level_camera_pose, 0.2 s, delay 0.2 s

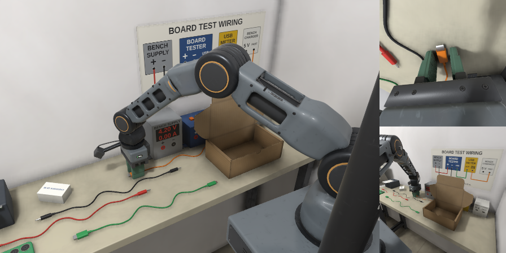R -168 608 747, 0 100 0, -51 -1 86, 28. Base. Camera 623, 0 51 86, 100 0 0
R458652437500600500449499586028 B500500500

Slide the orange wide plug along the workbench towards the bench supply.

R458653437500600500450499586000
